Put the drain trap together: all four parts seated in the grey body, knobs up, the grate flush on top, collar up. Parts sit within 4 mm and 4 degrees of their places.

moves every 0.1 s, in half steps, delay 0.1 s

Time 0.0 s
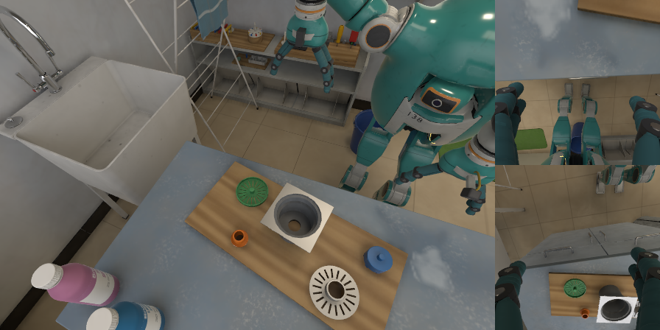C555 R523595381500600501587500451126t500425646i512574647m488574647e525548454 L597629315500600500413500549126t500575645i512426647m488426647e667585293

hold
L492488494500502500500
L479468485500508500500e488464507
L460452472500512500500e471448516
L444448461500512500500
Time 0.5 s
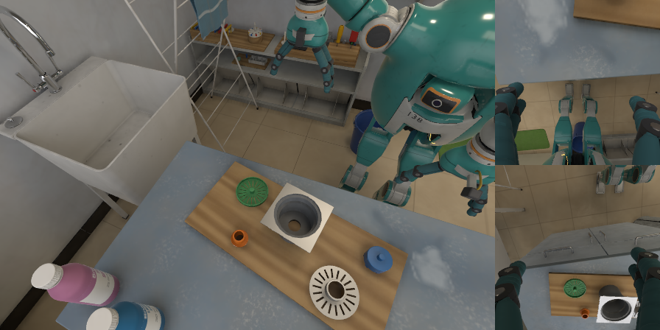C555 R523595381500600501587500451126t500425646i512574647m488574647e525548454 L593624313500600500415500552126t500575645i512426647m488426647e665582294

L432460456500512500500
L427480450498510500500
L431492454498510500500
L440498459498512500500
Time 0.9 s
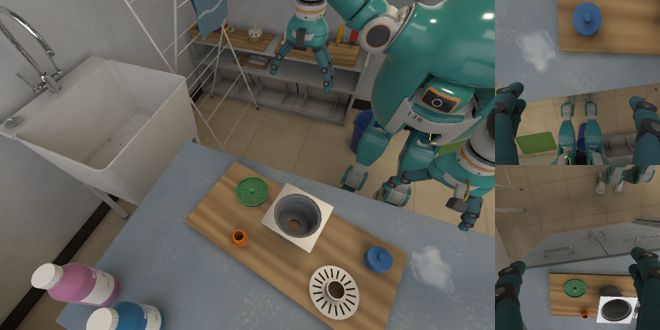C555 R523595381500600501587500451126t500425646i512574647m488574647e525547454 L579617303500600501419500559126t500575645i512426647m488426647e653575300

L460500472498510500500
L483500489
hold
hold
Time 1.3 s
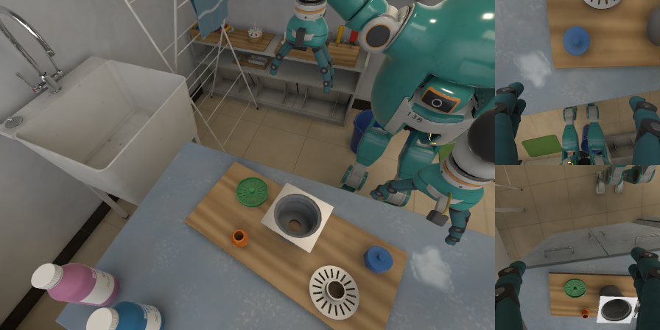C555 R523595381500600501587500451126t500425646i512574647m488574647e525547454 L572617298501600500423500563126t500575645i512426647m488426647e644574305

hold
B500499500
B501497500
B503493501
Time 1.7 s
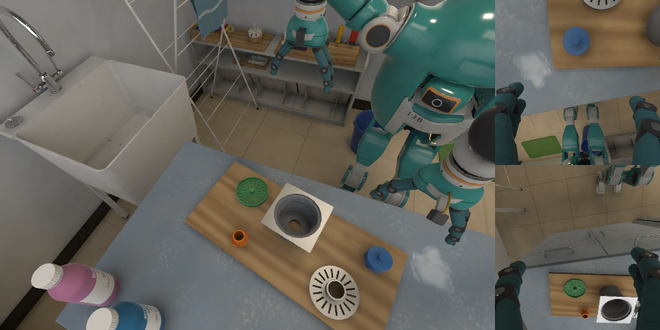C555 R523595381500600501587500451126t500425646i512574647m488574647e525547455 L572617298500600500423500563126t500575645i512426647m488426647e644574305

B504490502
B505487502
B506484502
L500500500 B508480503
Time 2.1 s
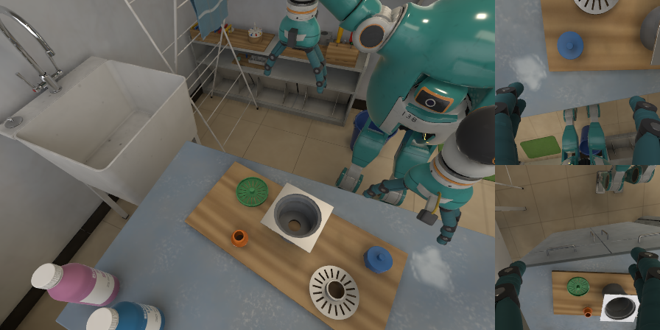C555 R518595381500600501587500452126t500425646i512574647m488574647e520547455 L567617299500600500422500563126t500575645i512426647m488426647e641574306

B509477504
B510475504
B510473504
B511470504
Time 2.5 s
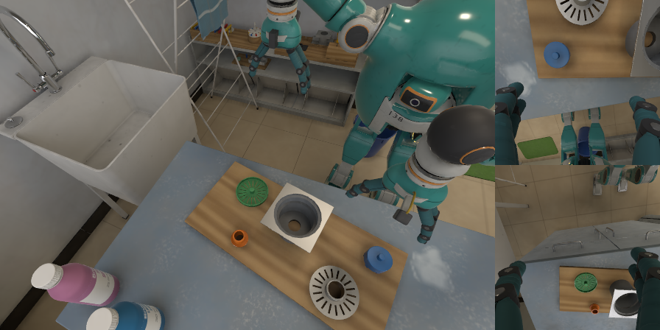C555 R506595381500600501588500453126t500425646i512574647m488574647e507547455 L556617299500600500421500562126t500575645i512426647m488426647e629574307

B512468505
B513466505
B514465505
B515464506
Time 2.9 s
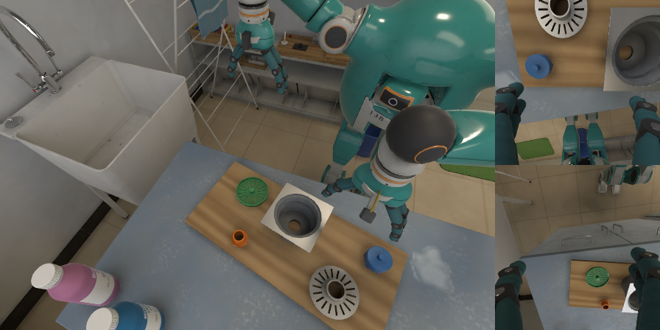C555 R493595381500600501589500454126t500425646i512574647m488574647e495547455 L545617300500600500421500561126t500575645i512426647m488426647e619574309

B515463506
B515461506
B515460506
B515461506
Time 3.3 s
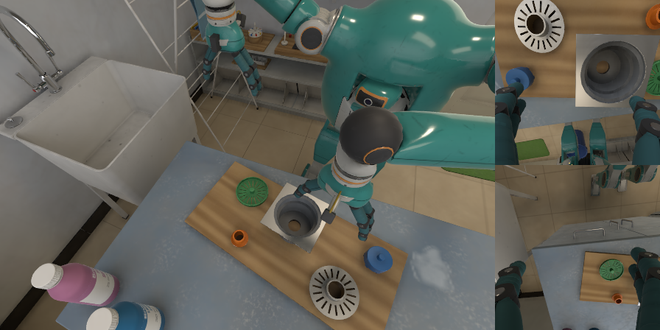C555 R477595380500600501590500455126t500425646i512574647m488574647e477547454 L529617300500600500420500559126t500575645i512426647m488426647e603574310

B515461506
B515461506
B515462505
B514463505
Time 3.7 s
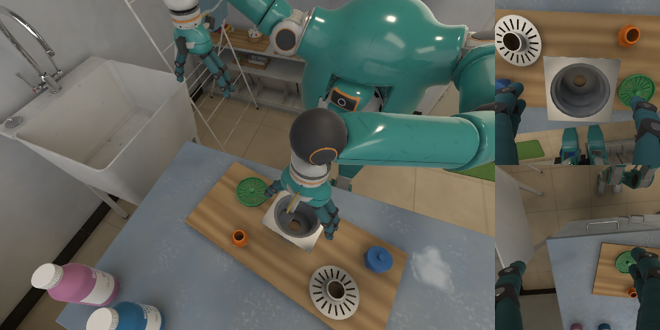C555 R459595380500600501590500457126t500425646i512574647m488574647e458547454 L513617301500600500418500558126t500575645i512426647m488426647e587574312

B514463506
B513465506
B513467505
B512469504
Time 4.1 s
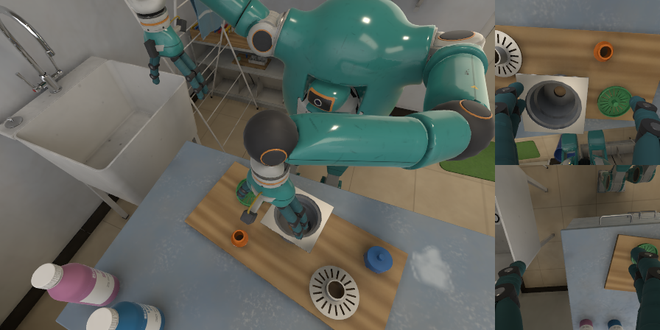C555 R441595379500600501591500459126t500425646i512574647m488574647e437547453 L497617301500600500417500556126t500575645i512426647m488426647e569574314

B511471504
B510474504
B509476504
B508479503
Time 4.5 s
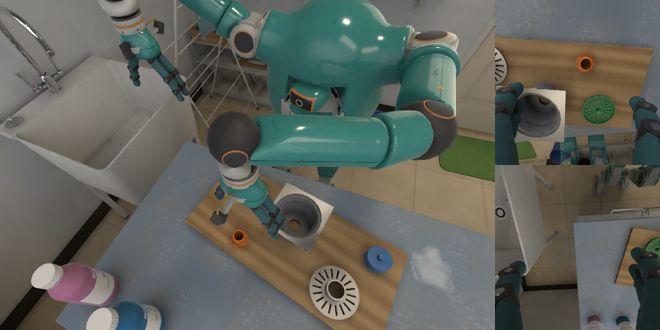C555 R430595378500600501592500460126t500425646i512574647m488574647e427547452 L487617301500600500417500556126t500575645i512426647m488426647e560574314

B507482503
B506485502
B505488502
B504491501
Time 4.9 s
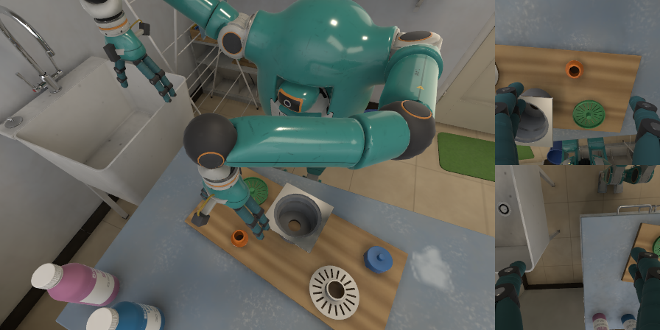C555 R422595378500600501592500460126t500425646i512574647m488574647e416547451 L479617301500600500416500555126t500575645i512426647m488426647e551574315

B502494501
hold
hold
hold
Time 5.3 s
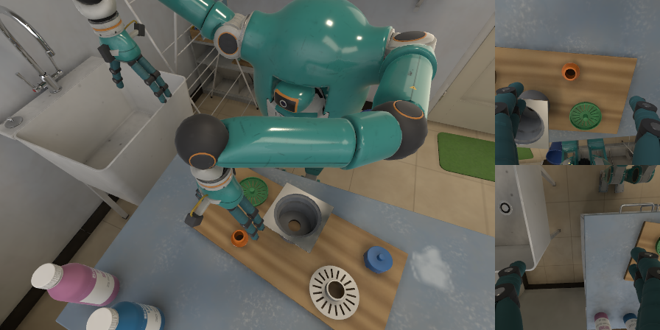C555 R421595378500600501592500461126t500425646i512574647m488574647e415547451 L478617301500600500416500555126t500575645i512426647m488426647e549574315

hold
hold
hold
hold
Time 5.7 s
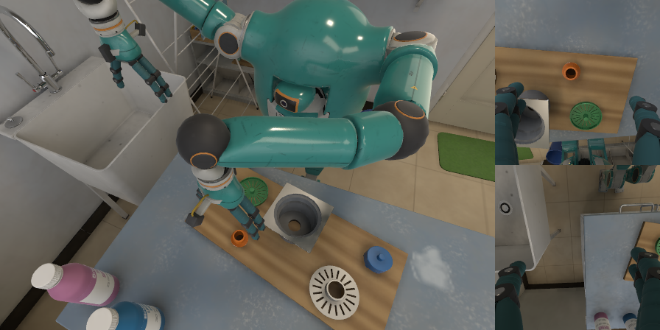C555 R421595378500600501592500461126t500425646i512574647m488574647e415547451 L478617301500600500416500555126t500575645i512426647m488426647e549574315

hold
L500524498
L498550498
L498570498
L498576496
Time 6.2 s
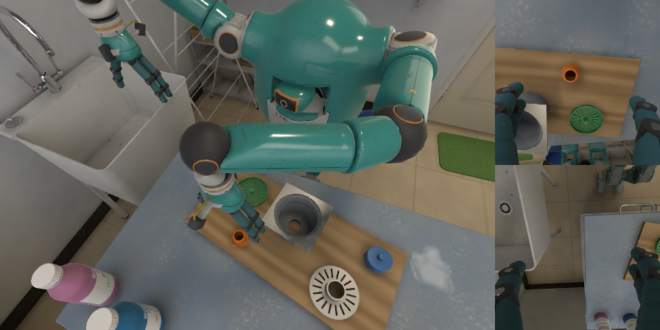C555 R421595378500600501592500461126t500425646i512574647m488574647e415547451 L478622300500600500416500555126t500575645i512426647m488426647e550577314

L500572496
L498560498
L498548500
L500538500
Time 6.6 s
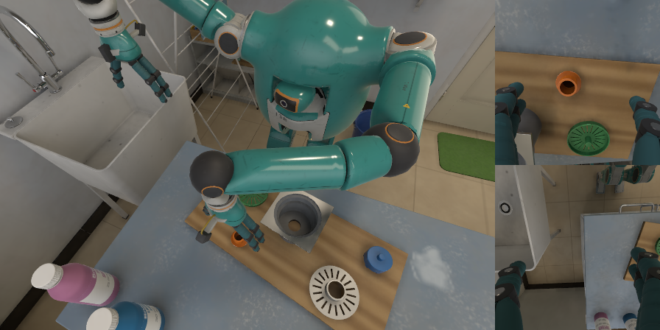C555 R421595378500600501592500461126t500425646i512574647m488574647e415547451 L477638300500600500416500555126t500575645i512426647m488426647e550586313

L500524500
L500514500
L500508500
hold
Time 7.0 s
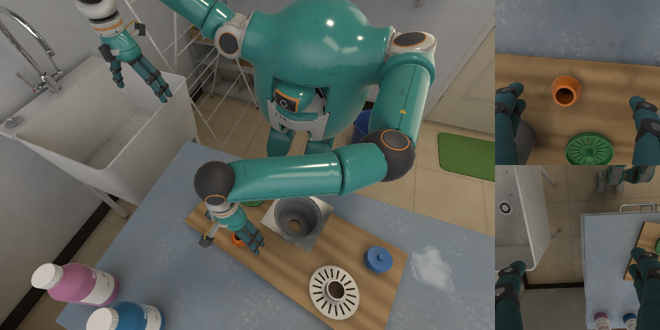C555 R421595378500600501592500461126t500425646i512574647m488574647e415547451 L477643300500600500416500555126t500575645i512426647m488426647e550588313

hold
hold
Lt500494503i500503502m500503502
Lt500466510i500519507m500519507
Lt500433508i500542510m500542510
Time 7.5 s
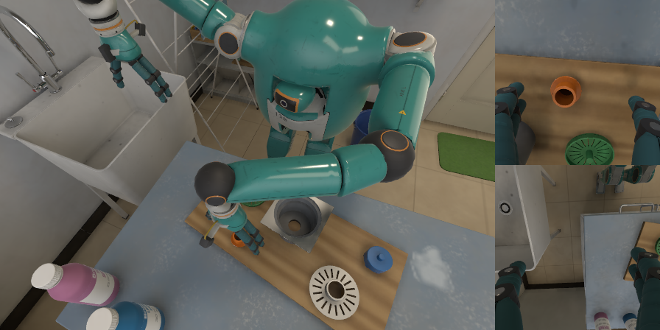C555 R421595378500600501592500461126t500425646i512574647m488574647e415547451 L477643300500600500416500555126t500572647i512427647m488427647e551589313

Lt500408492i500553508m500553508
Lt500412475i500549503m500549503
Li500531500m500531500
Lt500457475i500528498m500527498
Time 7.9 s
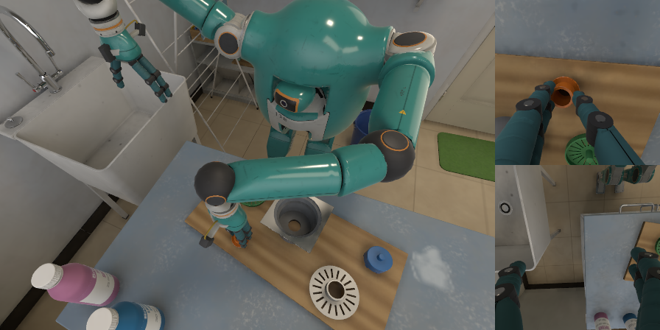C555 R421595378500600501592500461126t500425646i512574647m488574647e415547451 L477643300500600500416500555020t500498652i512461657m488461657e551589313

Lt500458473i500536497m500535497
Li500541497m500540497
Lt500492497i500524500m500524500
Lt500502501i500525500
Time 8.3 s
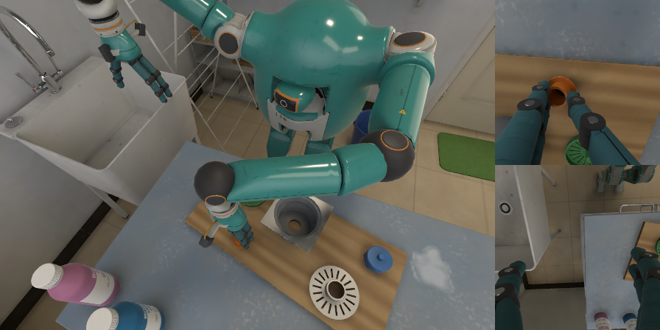C555 R421595378500600501592500461126t500425646i512574647m488574647e415547451 L477643300500600500416500555021t500494650i512456657m488457657e550588313

hold
Lt500496499
Lt500491497
Lt500493498i500508500m500508500
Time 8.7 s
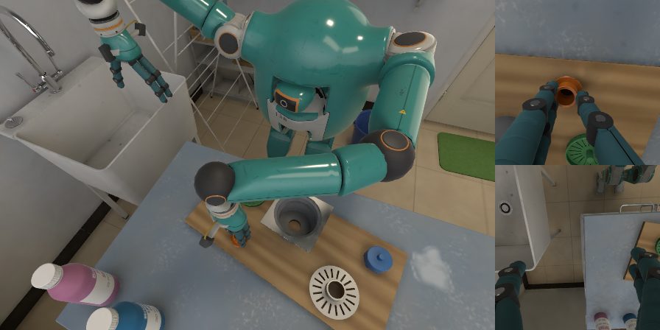C555 R421595378500600501592500461126t500425646i512574647m488574647e415547451 L477643300501600500416501555022t500506654i512467658m488468658e550588313

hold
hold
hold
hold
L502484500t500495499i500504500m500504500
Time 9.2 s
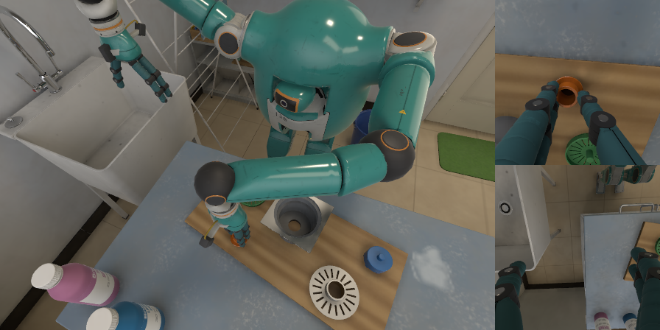C555 R421595378500600501592500461126t500425646i512574647m488574647e415547451 L477643300500600500416501555023t500507654i512467658m488468658e550588313

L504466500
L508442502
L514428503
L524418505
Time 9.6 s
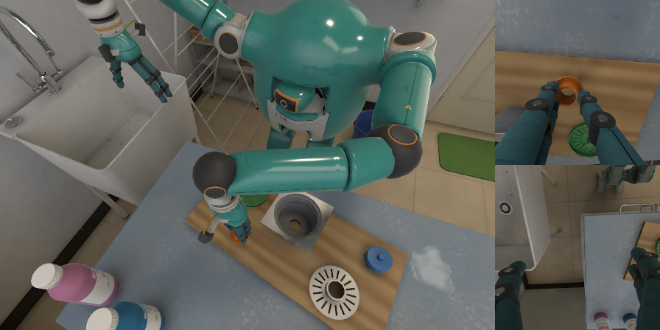C555 R421595378500600501592500461126t500425646i512574647m488574647e415547451 L479634300500600500416500555023t500508655i512467658m488468658e552585313

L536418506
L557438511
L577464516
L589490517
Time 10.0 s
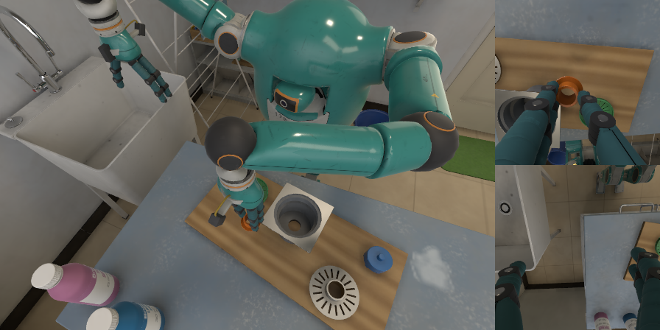C555 R421595378500600500592500461126t500425646i512574647m488574647e415547451 L489619302500600499416500555023t500508655i512467658m488468658e559576310

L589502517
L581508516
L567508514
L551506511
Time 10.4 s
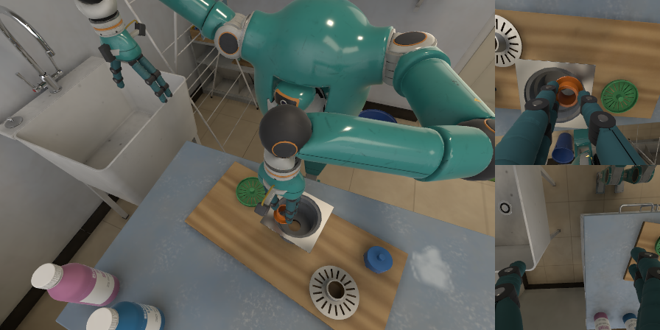C555 R421595378500600500592500461126t500425646i512574647m488574647e415547451 L507619305500600499416500555023t500508655i512467658m488468658e578577306

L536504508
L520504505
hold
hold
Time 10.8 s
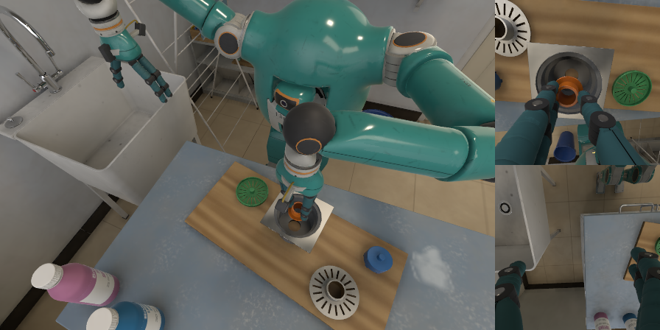C555 R421595378500600501592500461126t500425646i512574647m488574647e415547451 L514620307500600500416500555023t500508655i512467658m488468658e586578305

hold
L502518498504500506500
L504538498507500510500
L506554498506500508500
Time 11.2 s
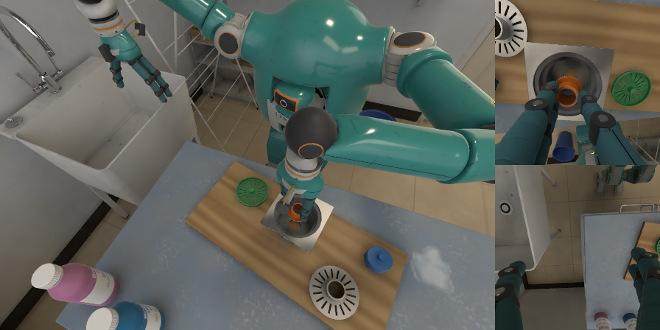C555 R421595378500600501592500461126t500425646i512574647m488574647e415547451 L514623307498600502416497555023t500508655i512467658m488468658e587579305

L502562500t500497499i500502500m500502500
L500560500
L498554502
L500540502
